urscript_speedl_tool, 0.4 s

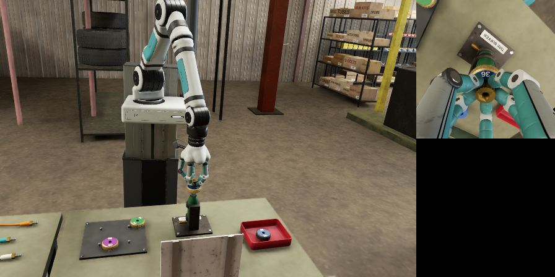R -16 587 1098, 0 100 0, 100 0 -6, 21, tips 0 -19 146, 18 -5 146, 11 15 146, -10 16 146, -18 -5 146. Base. Camera 786, 2 35 94, 100 -6 0

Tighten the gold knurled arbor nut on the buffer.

speedl(in_tool([0.000, 0.000, 0.002, 0.01, 0.00, 2.00]), a=5)
rq_move(244)
set_thumb([0.000, 0.000, 0.000])
set_index([0.000, 0.000, 0.000])
set_middle([0.000, 0.000, 0.000])
set_ring([0.000, 0.000, 0.000])
set_little([0.000, 0.000, 0.000])
set_base([0.000, 0.000, 0.000])
